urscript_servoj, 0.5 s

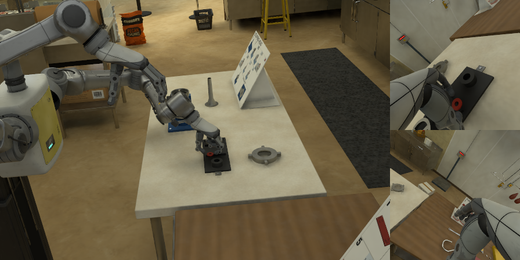R joints 1 134 28 99 123 -71 27, 523 -427 1389, 0 0 -100, 100 0 0, 104, tips 9 -10 133, 25 112 135, 7 113 135, -11 113 131. L joints 64 50 -75 109 42 -60 64, 683 113 904, 0 -1 -100, -94 33 0, 23, tips 15 -24 123, 17 -78 123, 7 -47 79, -11 -44 71. Torso joints 711. Base. Camera 694 -1438 1794, -3 89 -45, 100 -1 -10
servoj([0.0149, 2.3317, 0.4875, 1.7224, 2.1424, -1.2352, 0.4761]) # right
rq_move(0) # right
set_thumb([0.009, -0.010, 0.133]) # right
set_index([0.025, 0.112, 0.135]) # right
set_middle([0.007, 0.113, 0.135]) # right
set_ring([-0.011, 0.113, 0.131]) # right
servoj([1.1234, 0.8805, -1.3027, 1.9037, 0.7334, -1.0530, 1.1134]) # left
rq_move(199) # left
set_thumb([0.015, -0.024, 0.123]) # left
set_index([0.017, -0.078, 0.123]) # left
set_middle([0.007, -0.047, 0.079]) # left
set_ring([-0.011, -0.044, 0.071]) # left
set_torso([0.711])
set_base([0.000, 0.000, 0.0000])

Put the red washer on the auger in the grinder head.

servoj([1.1791, 0.9169, -1.3207, 1.9055, 0.8493, -0.9750, 0.9683]) # left
rq_move(198) # left
set_thumb([0.016, -0.024, 0.123]) # left
set_middle([0.007, -0.047, 0.080]) # left
set_ring([-0.011, -0.043, 0.070]) # left
